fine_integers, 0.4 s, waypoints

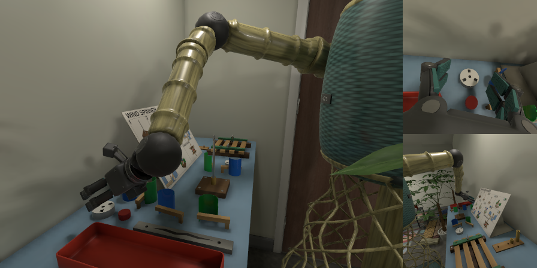R 789 240 82, 76 -29 -58, -37 -93 -2, 86. Base. Camera 475 651 344, 16 -96 -23, -99 -16 0
78873,23988,8202,26112,-5136,13514,8575,0,0,0

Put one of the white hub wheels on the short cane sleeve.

79963,22839,6236,26061,-5231,13503,7576,43,0,3
